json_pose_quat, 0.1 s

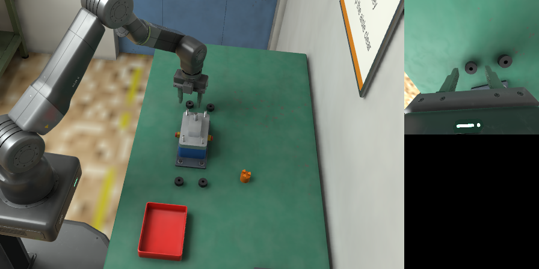R 459 457 33, 1 0 -100, 99 -13 1, 56. Base. Camera 591 -696 1175, -4 66 -75, 99 14 6
{"arm": {"position": [0.459, 0.457, 0.033], "rotation": [0.002, 0.751, 0.660, 0.003], "gripper": 0.056}, "base": [0.000, 0.000, 0.000]}

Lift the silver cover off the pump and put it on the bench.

{"arm": {"position": [0.466, 0.432, 0.066], "rotation": [0.002, 0.741, 0.672, 0.002]}}
